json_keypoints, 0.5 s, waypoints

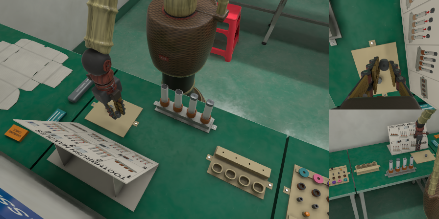R 624 25 105, 1 0 -100, 100 -10 1, 24. Base. Camera 895 423 787, -47 -29 -84, -50 86 -2
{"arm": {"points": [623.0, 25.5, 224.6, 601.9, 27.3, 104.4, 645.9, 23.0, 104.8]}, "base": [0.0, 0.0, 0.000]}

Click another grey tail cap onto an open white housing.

{"arm": {"points": [500.1, 156.6, 321.1, 483.2, 156.4, 201.1, 516.5, 157.2, 201.1]}, "base": [0.1, 0.1, 0.000]}
